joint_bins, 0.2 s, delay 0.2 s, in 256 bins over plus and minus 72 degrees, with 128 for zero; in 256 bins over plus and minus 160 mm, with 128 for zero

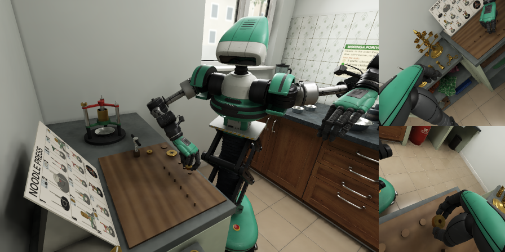R joints 60 38 -58 103 88 -75 -46, 433 -30 64, 1 0 -100, -17 99 0, 23, tips 15 28 124, 24 66 125, 7 66 125, -10 41 57, -22 41 52. L joints 79 123 -48 121 128 -72 -25, 322 412 321, 1 0 -100, -87 50 -1, 96, tips 15 12 123, 21 -106 124, 4 -106 125, -13 -107 122, -28 -104 102. Torso joints 231. Base. Camera 1003 339 539, -77 -51 -39, -57 82 5

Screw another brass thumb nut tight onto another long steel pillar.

126 141 136 133 136 126 127 19 128 129 127 128 128 128 128 128 128 128 129 127 128 129 127 128 128 128 128 128 128 128 255 128 128 128 128 128 128 128 128 128 128 128 128 128 128 128 128 128 128 128
